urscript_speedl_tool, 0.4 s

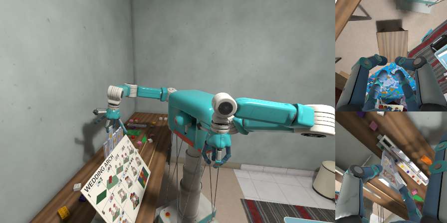R -311 395 798, -22 98 3, 13 0 99, 43, tips 0 -29 123, 92 0 112, 0 27 123, -91 0 113. L 181 352 467, 0 100 0, 13 0 99, 23, tips 0 18 123, 18 0 123, 0 -18 123, -18 0 123. Base. Camera 710, 1 33 94, 100 -3 0

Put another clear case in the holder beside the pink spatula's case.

speedl(in_tool([0.006, -0.051, -0.002, 0.00, 0.00, 0.00]), a=5) # right
rq_move(175) # right
set_thumb([0.000, 0.000, 0.000]) # right
set_index([0.000, 0.000, 0.000]) # right
set_middle([0.000, 0.000, 0.000]) # right
set_ring([0.000, 0.000, 0.000]) # right
speedl(in_tool([0.000, 0.000, 0.000, 0.00, 0.00, 0.00]), a=5) # left
rq_move(208) # left
set_thumb([0.000, 0.000, 0.000]) # left
set_index([0.000, 0.000, 0.000]) # left
set_middle([0.000, 0.000, 0.000]) # left
set_ring([0.000, 0.000, 0.000]) # left
set_base([0.000, 0.000, 0.000])
